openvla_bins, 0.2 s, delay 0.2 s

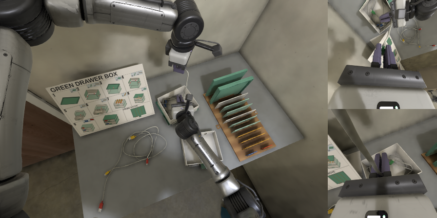R 75 -48 732, -11 -73 67, 99 -10 5, 3. L 56 -146 521, 2 39 92, -36 86 -36, 10. Base. Head 17 66. Camera 802, 0 -41 -91

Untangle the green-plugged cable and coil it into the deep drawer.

142 125 145 128 128 128 0 141 126 144 125 121 115 0 128 128 128 128 128
